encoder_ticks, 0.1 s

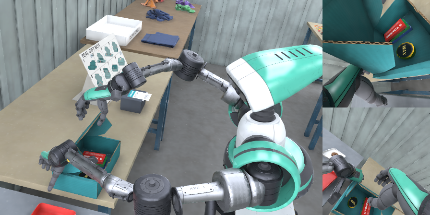R joints 119 9 -89 78 66 -83 70, 600 73 1093, 13 0 -99, 99 0 13, 47, tips 15 16 125, 21 78 125, 4 78 125, -12 78 122, -28 80 110. L joints 93 30 -90 59 97 -45 -46, 716 140 861, 28 15 -95, -44 90 1, 85, tips 15 3 125, 21 -97 125, 4 -96 126, -12 -98 122, -27 -97 106. Torso joints 205. Base. Camera 257 920 1683, 12 -86 -50, -97 -21 12
3405,2152,1041,2941,2795,1106,2850,47,15,16,125,21,78,125,4,78,125,-12,78,122,-28,80,110,3105,2389,1029,2714,3150,1538,1524,85,15,3,125,21,-97,125,4,-96,126,-12,-98,122,-27,-97,106,205,0,0,2048

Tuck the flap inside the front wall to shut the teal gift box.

3390,2178,1016,3023,2771,1113,2914,48,15,15,125,21,79,125,4,77,126,-12,78,122,-28,80,110,3110,2421,1009,2778,3113,1566,1582,84,15,3,125,21,-97,125,4,-97,125,-12,-98,122,-27,-97,106,203,0,0,2048
